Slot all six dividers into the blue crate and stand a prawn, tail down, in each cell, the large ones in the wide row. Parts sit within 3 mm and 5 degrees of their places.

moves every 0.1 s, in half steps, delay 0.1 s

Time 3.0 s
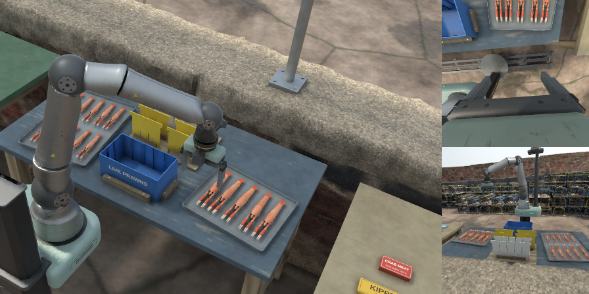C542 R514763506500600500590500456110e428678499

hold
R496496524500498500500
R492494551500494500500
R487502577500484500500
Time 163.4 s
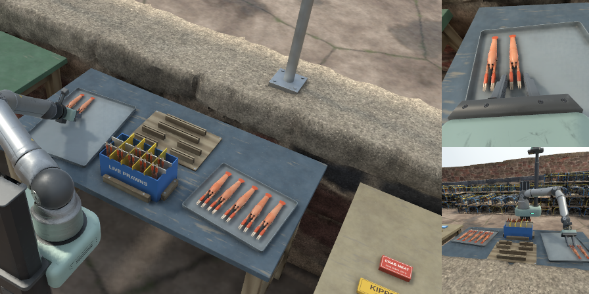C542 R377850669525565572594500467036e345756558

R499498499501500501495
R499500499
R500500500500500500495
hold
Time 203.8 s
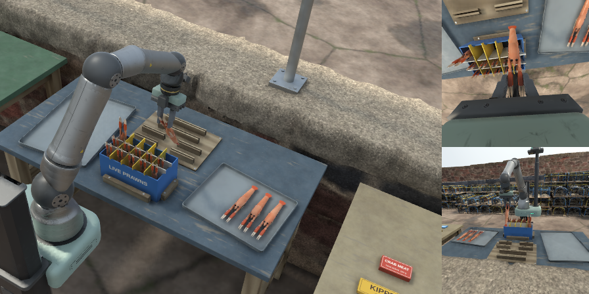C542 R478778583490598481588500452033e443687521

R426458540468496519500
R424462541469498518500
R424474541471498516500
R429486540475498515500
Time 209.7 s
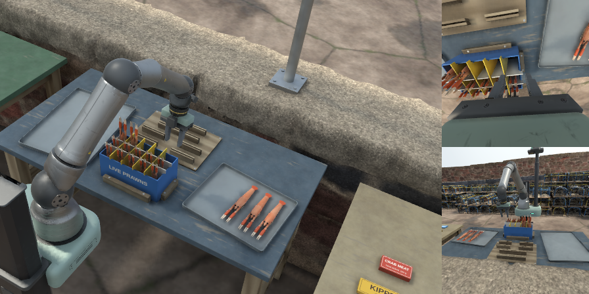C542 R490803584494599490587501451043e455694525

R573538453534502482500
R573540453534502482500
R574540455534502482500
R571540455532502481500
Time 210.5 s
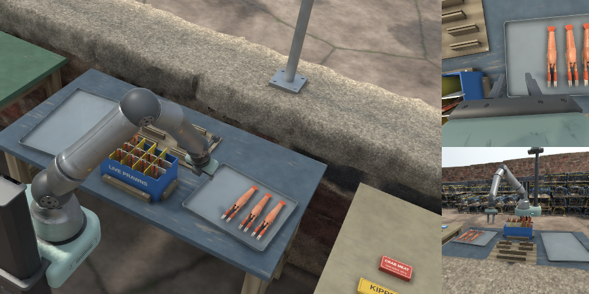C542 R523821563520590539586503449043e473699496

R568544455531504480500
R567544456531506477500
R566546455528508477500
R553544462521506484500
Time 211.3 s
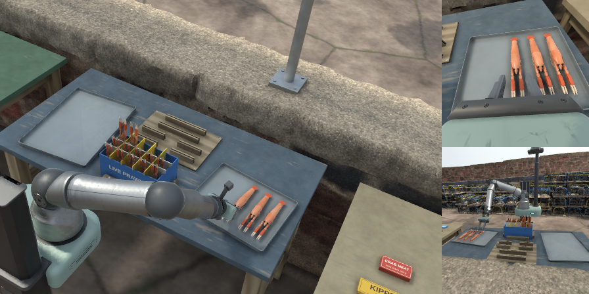C542 R547839546543564564583500444043e491735455

hold
R500500500
hold
hold
R500516500
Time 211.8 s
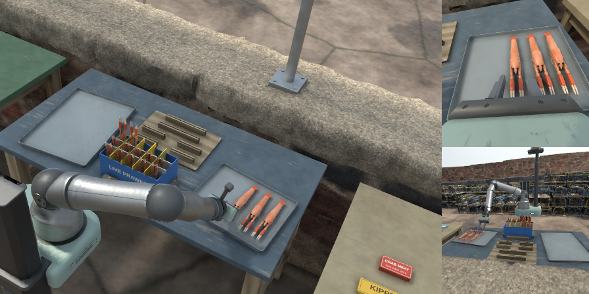C542 R547840546543564564583500444043e492736455

R500534500
R500542500
R500538500
R500528500
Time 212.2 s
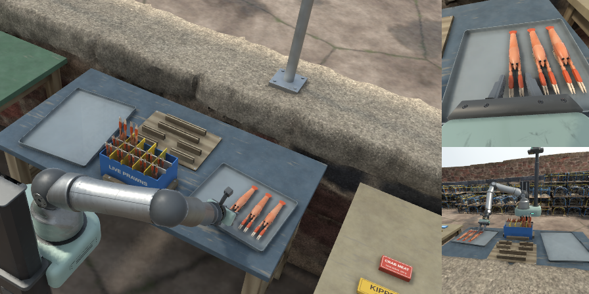C542 R547847546542564564583500444043e494741455

R500516500
hold
hold
R500500500500500500494
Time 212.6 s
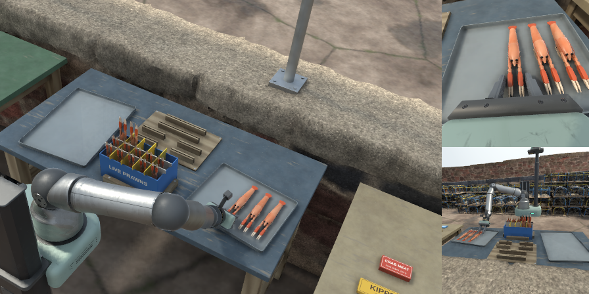C542 R547850546543564564583500444043e495745455

hold
R500500500500500500494
hold
R500500500500500500494
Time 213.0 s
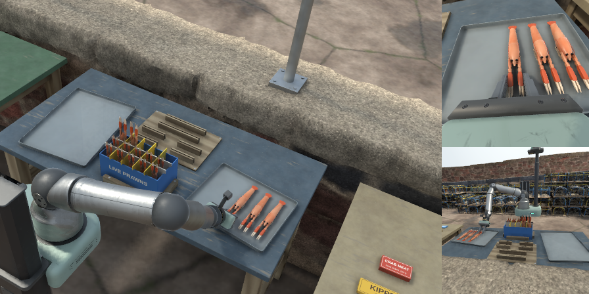C542 R547850546542564564583500444033e495745455

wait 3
R497476500
R496448501500500500504
R486422509499500501500
R476410516496500504500
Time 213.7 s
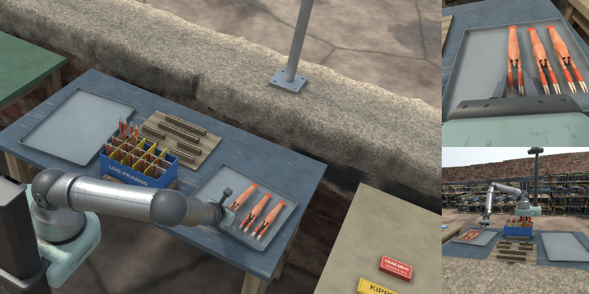C542 R546844546542564564583500444033e493739455

R466410520486498509500
R459416522476498513500
R452424526471498516500
R447428529468496519500
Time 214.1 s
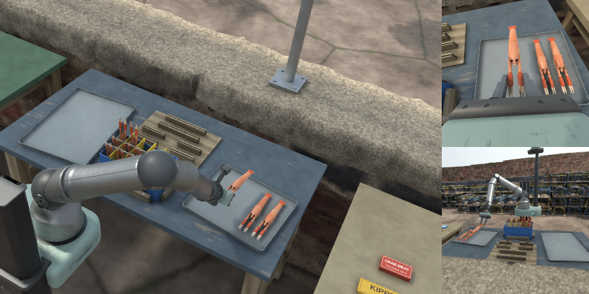C542 R540825550538573557584500445033e484714468

R445430531468496519500
R445432531469498518500
R441434532469498518500
R438436532468498519500
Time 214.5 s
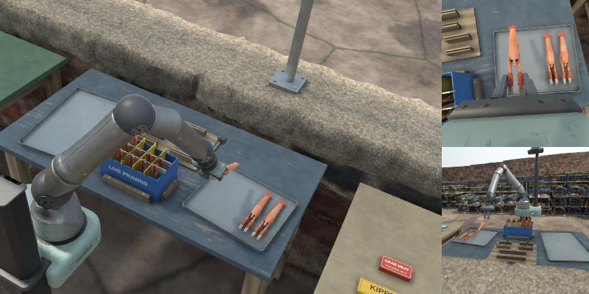C542 R527810557525589538585498447033e466693491

R437438534468498519500
R436440535468498519500
R434442537468496519500
R433444535468496519500e486498531
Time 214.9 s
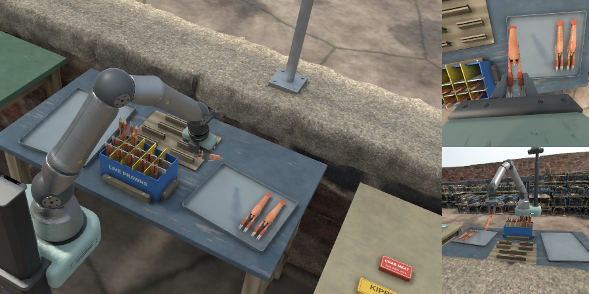C542 R513796564512598516586498449033e453686504

R431446537468498519500
R430446538469498520500
R429448540471496519500
R429450540469496518500
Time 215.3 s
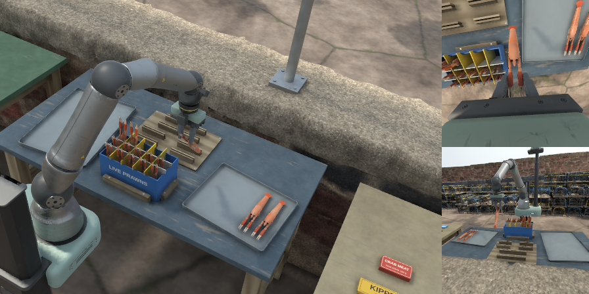C542 R498783572497600492587498451033e450687511

R427454541468498519500
R426456542468498519500
R423458542468498519500
R422462544469498518500
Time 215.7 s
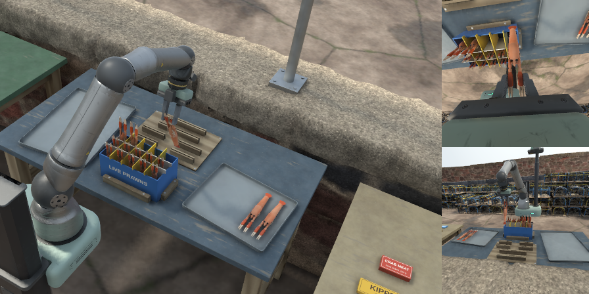C542 R482773581484593468589499453033e451691523

R423474542472498517500
R427488541476498516500
R448504531485498510500
R472518517493500504500
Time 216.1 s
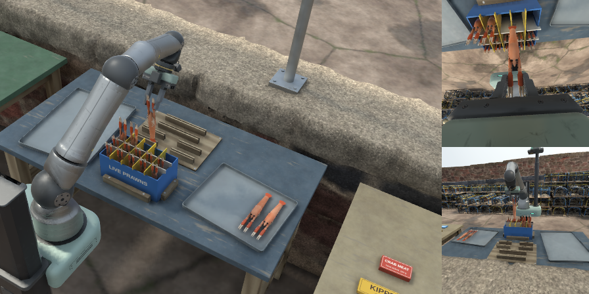C542 R465767591474582449589501455033e452699537

R489516506
R497512500
R500506500
hold
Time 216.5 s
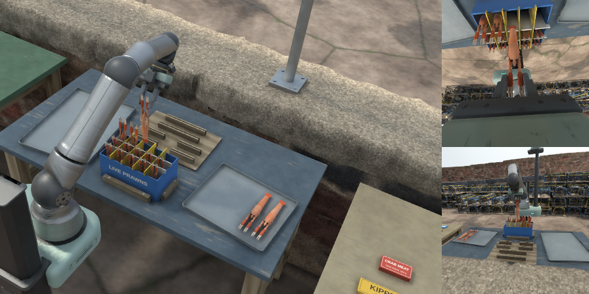C542 R461770593472580446589501455033e452701540

hold
hold
hold
R501522501e511510503
R503546503499500501500
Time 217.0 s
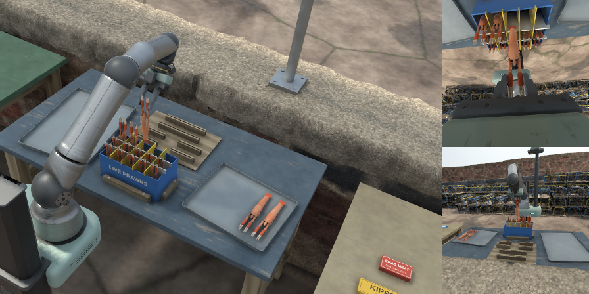C542 R461770593472580447589501455033e452701540

R503568503494500503500
R499584504494500503500
R500592506
R504592504
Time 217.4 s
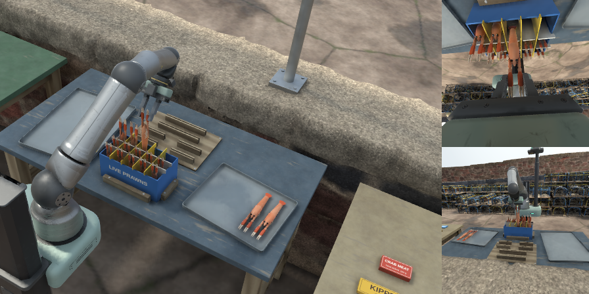C542 R461787594471577444589501455033e456708544

R501582501
R500570500
R500550500
R500530500
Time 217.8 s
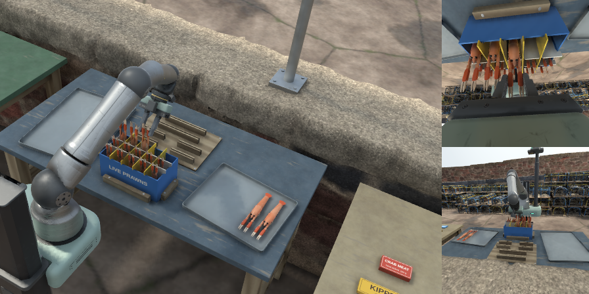C542 R461804594471577444589501455033e459715549

R500516500
R500508500
R500504500
hold
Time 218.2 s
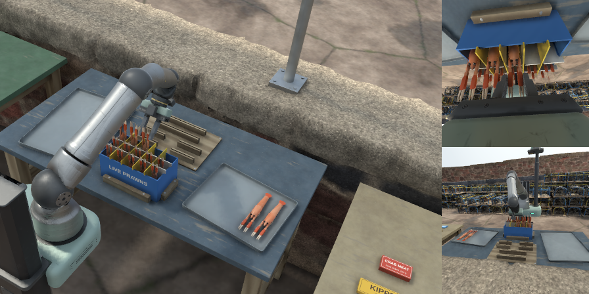C542 R461807594471578444589501455033e460717550

hold
hold
hold
R500502500500500500510
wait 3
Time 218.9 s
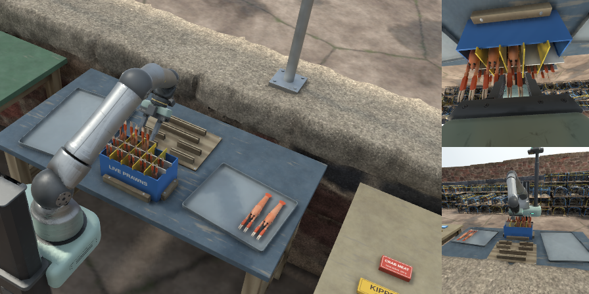C542 R462808594471578444589501455043e460717551

hold
hold
hold
hold
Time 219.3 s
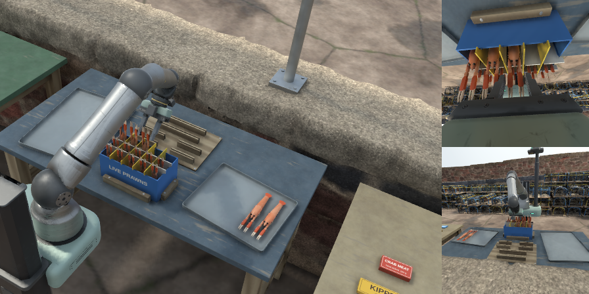C542 R461808594471578444589501455043e460717551

hold
hold
hold
hold
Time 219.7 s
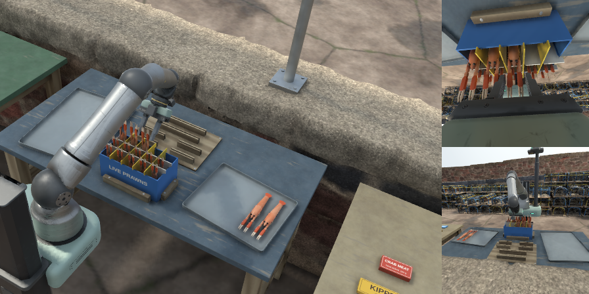C542 R461808594471578444589501455043e460717551

hold
hold
hold
R503474508
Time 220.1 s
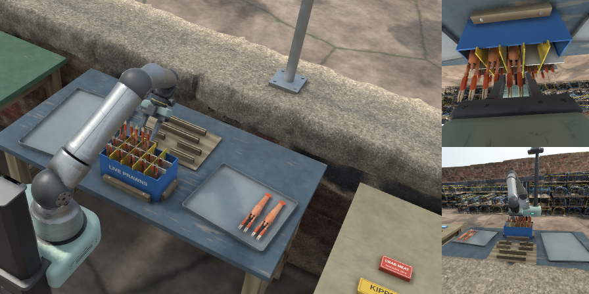C542 R461808594471578444589501455043e460717551

R507448515e499492496
R510434518
R519432515
R535448498507500496500
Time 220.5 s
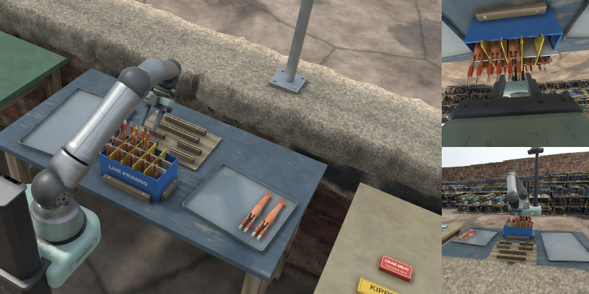C542 R463796597471578444589501455043e459716550

R559472473514500491500
R576496456522500488500
R583516452529502484500
R584528448534502482500
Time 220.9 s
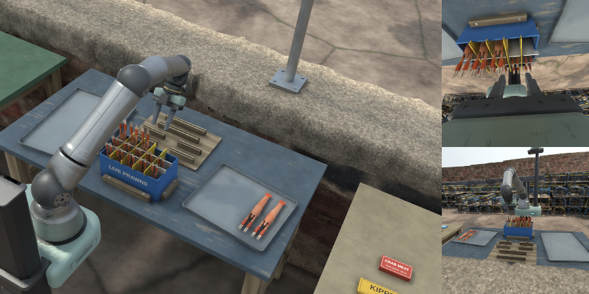C542 R477792591477586455589501455043e460708542

R584532448534502482500e510458423
R581534450532502481500e510466429
R580536452532500481500
R580536452532500481500
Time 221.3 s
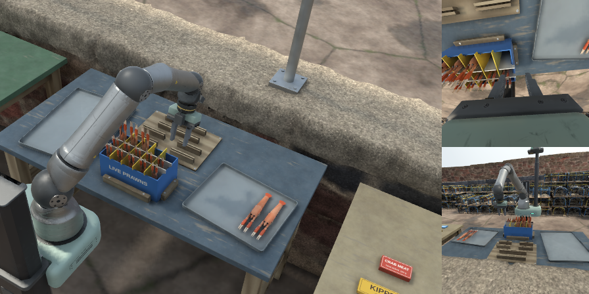C542 R495799580489597479588500453043e462699525

R581538450535502481500
R578540450535502481500
R578538450532502481500
R578540453532502481500
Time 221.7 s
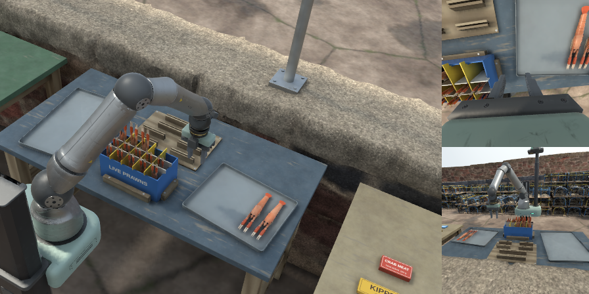C542 R513808569503600504588500453043e464695512

R580542452535502481500
R578542450535502481500
R577540452532502481503
R576542453532502481500
